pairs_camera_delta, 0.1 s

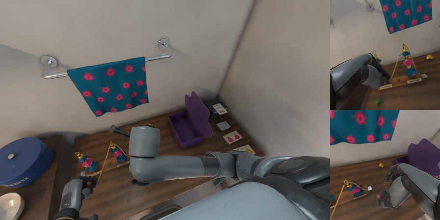R -106 143 531, -41 67 62, 36 -50 78, 13, tips 17 26 107, 26 67 109, 6 44 75, -13 40 67. L -284 282 522, 12 20 97, 53 82 -23, 0, tips 14 -41 123, 24 -48 124, 6 -45 63, -14 -42 57. Base. Camera 1492, 0 -66 -75

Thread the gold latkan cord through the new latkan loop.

R: position x=+0 y=+0 z=+0 grip=+1 thumb thumb_x=+0 thumb_y=+0 thumb_z=+0 index index_x=+0 index_y=+0 index_z=+0 middle middle_x=+0 middle_y=+0 middle_z=+0 ring ring_x=+0 ring_y=+0 ring_z=-1 | L: position x=+2 y=+13 z=+22 rotation rx=-1.5 ry=+0.0 rz=+0.0 thumb thumb_x=+4 thumb_y=-12 thumb_z=-4 index index_x=-1 index_y=+10 index_z=-4 middle middle_x=+0 middle_y=+0 middle_z=+0 ring ring_x=+0 ring_y=+1 ring_z=+1 | base forward=+0 left=+0 turn_left=+0.0
